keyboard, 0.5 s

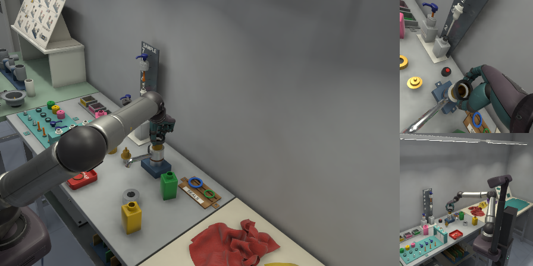R -68 699 988, 0 100 0, 31 0 95, 51, tips 15 12 125, 24 79 126, 7 79 126, -9 40 58, -21 40 53. Base. Camera 857, 7 55 83, 99 -13 0

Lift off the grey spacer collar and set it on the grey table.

> d39 r8 s85 x15 ring -1 1 0 little -1 2 -2
